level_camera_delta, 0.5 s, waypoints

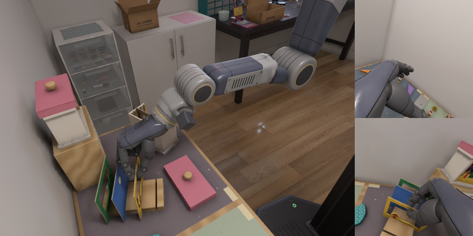R -127 404 309, -17 94 -29, -98 -20 -8, 1, tips 15 37 124, 24 53 126, 6 53 126, -10 40 66, -21 40 59. L 214 240 -57, -86 50 3, 11 13 99, 96, tips 15 12 123, 21 -106 124, 4 -106 125, -13 -107 122, -28 -104 102. Base. Camera 511, -5 63 77, 100 8 0

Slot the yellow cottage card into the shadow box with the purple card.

R501471506500496499499t501514494i498493497m499494496r500500497l500500496 L500500500 B500500500
